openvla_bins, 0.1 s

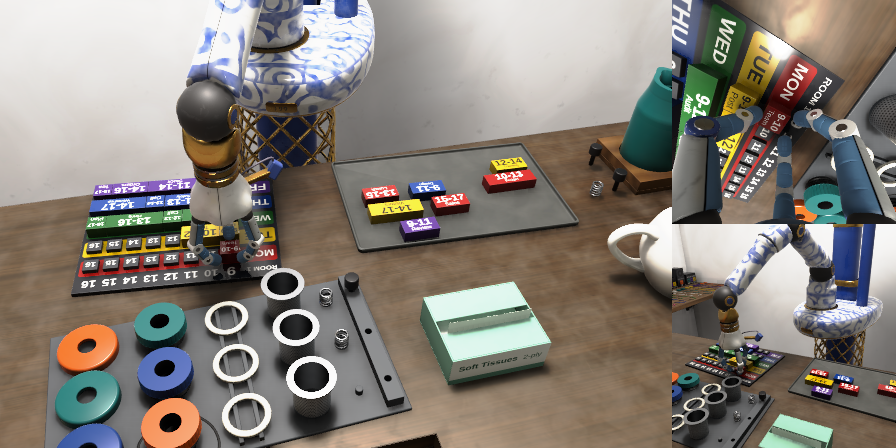R -162 39 965, -1 71 70, 13 70 -70, 37, tips 0 -36 145, 19 10 147, -19 12 147. Base. Camera 706, 1 -75 -66

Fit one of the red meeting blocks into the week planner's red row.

128 128 127 128 128 128 68 128 129 129 128 128 128 128 128 128 128 128 128
